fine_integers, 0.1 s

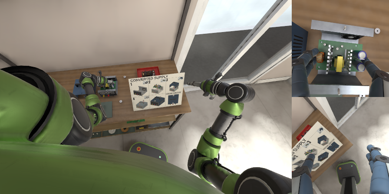R 523 -161 1239, 42 6 -91, -18 -97 -14, 126, tips 0 -75 146, 12 74 147, -12 74 147. L 527 540 944, 35 10 -93, 44 -90 6, 107, tips 0 62 146, 12 -61 147, -12 -63 147. Base. Camera 94 23 1824, 43 15 -89, 33 -94 0
52292,-16087,123858,-29533,3179,-6416,12610,0,-7487,14558,1151,7366,14673,-1152,7366,14673,52690,54028,94432,-29839,-7063,-5752,10704,0,6208,14582,1152,-6144,14709,-1152,-6268,14680,0,0,0

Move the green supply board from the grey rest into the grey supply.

52260,-16125,123860,-29528,3182,-6402,12610,0,-7483,14560,1152,7360,14675,-1151,7360,14675,52596,54049,93246,-29854,-7070,-5747,9218,0,4539,14811,1151,-4673,14882,-1152,-4587,14873,21,-3,-1
